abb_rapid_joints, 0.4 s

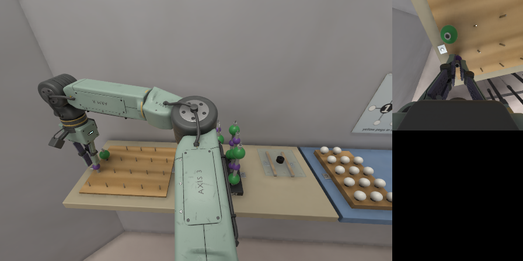R joints -1 108 -90 81 -72 93 -82, 647 393 70, 0 0 -100, -26 -97 0, 9. Torso joints 605. Camera 243 8 501, 81 8 -58, 9 -100 0
MoveAbsJ [-1.2,108.1,-89.7,80.9,-72.3,93.4,-82.5], vmax, fine, tool0;
g_MoveTo 8.6;
Set_torso [604.9];

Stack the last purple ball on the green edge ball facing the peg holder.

MoveAbsJ [-0.8,110.2,-87.8,79.6,-70.6,95.8,-83.4], vmax, fine, tool0;
g_MoveTo 8.2;
